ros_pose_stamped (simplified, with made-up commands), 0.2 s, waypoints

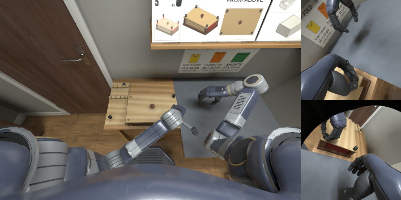R 416 -337 148, 0 0 -100, 38 92 0, 42, tips 15 18 124, 21 75 126, 4 76 126, -13 76 122, -27 78 110. L 329 -162 104, 0 0 -100, -81 58 0, 14, tips 15 -31 125, 23 -60 125, 7 -59 125, -10 -43 56, -22 -42 51. Base. Head 0 60. Camera 99 -2 723, 50 0 -87, 0 -100 0
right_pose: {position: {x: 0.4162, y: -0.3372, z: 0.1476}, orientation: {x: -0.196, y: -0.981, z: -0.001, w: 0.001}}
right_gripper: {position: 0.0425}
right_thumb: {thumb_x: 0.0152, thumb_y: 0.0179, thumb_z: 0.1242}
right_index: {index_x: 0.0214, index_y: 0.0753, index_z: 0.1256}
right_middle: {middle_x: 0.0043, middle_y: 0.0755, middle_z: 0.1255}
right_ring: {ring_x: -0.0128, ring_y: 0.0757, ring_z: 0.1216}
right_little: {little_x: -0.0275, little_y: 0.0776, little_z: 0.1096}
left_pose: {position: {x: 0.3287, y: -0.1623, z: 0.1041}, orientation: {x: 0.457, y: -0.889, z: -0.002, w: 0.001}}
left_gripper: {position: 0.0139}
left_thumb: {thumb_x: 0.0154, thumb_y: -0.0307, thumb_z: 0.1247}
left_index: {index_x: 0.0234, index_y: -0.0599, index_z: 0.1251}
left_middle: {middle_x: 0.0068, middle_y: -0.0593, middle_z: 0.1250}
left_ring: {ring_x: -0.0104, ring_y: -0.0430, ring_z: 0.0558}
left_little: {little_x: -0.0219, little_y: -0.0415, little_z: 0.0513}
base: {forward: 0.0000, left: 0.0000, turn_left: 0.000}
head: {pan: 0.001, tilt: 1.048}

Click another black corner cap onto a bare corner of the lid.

right_pose: {position: {x: 0.4162, y: -0.3371, z: 0.1477}, orientation: {x: -0.196, y: -0.981, z: -0.001, w: 0.000}}
right_gripper: {position: 0.0424}
right_thumb: {thumb_x: 0.0153, thumb_y: 0.0180, thumb_z: 0.1242}
right_middle: {middle_x: 0.0044, middle_y: 0.0755, middle_z: 0.1256}
right_ring: {ring_x: -0.0128, ring_y: 0.0754, ring_z: 0.1215}
right_little: {little_x: -0.0274, little_y: 0.0777, little_z: 0.1096}
left_pose: {position: {x: 0.3286, y: -0.1623, z: 0.1016}, orientation: {x: 0.457, y: -0.889, z: -0.002, w: 0.001}}
left_gripper: {position: 0.0000}
left_thumb: {thumb_x: 0.0153, thumb_y: -0.0517, thumb_z: 0.1176}
left_index: {index_x: 0.0227, index_y: -0.0538, index_z: 0.1230}
left_middle: {middle_x: 0.0058, middle_y: -0.0469, middle_z: 0.1189}
left_ring: {ring_x: -0.0106, ring_y: -0.0434, ring_z: 0.0555}
left_little: {little_x: -0.0212, little_y: -0.0407, little_z: 0.0522}
base: {forward: 0.0000, left: -0.0002, turn_left: 0.000}
